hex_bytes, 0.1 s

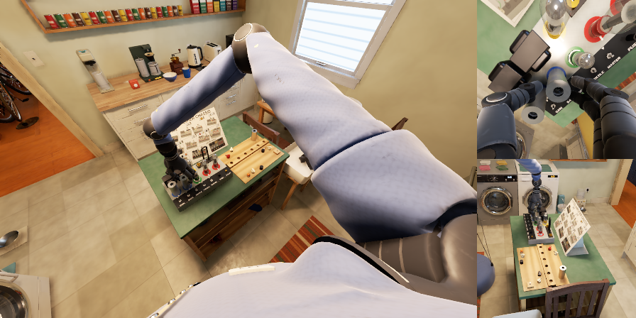R -297 739 493, 4 100 0, 99 -4 -16, 50, tips 0 -37 176, 15 36 178, -15 35 178. Base. Head -17 49. Camera 1719, 1 76 65, 100 -1 0

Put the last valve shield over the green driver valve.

8097FB753800800800AB5800800800800800800800800800800800800800800
